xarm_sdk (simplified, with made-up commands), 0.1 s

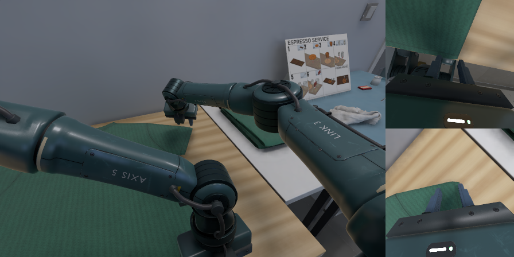R 705 -241 47, 42 -28 -86, -53 -85 2, 40. L 201 -117 48, -26 1 -96, -1 -100 0, 40. Base. Head -22 36. Camera 110 -33 472, 75 -30 -59, -38 -93 0
right.set_servo_cartesian([704.6, -241.1, 47.2, 178.9, -30.5, -31.7])
right.set_gripper_position(309)
left.set_servo_cartesian([200.5, -117.2, 47.8, -179.8, 15.3, -0.6])
left.set_gripper_position(309)
base.move(0.0, 0.0, 0.0)
head.move(-22.1, 36.0)

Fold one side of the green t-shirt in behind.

right.set_servo_cartesian([704.6, -241.1, 44.2, 178.9, -30.5, -31.6])
left.set_servo_cartesian([200.4, -117.1, 45.3, -179.8, 15.2, -0.8])
base.move(-0.3, 0.0, 0.0)
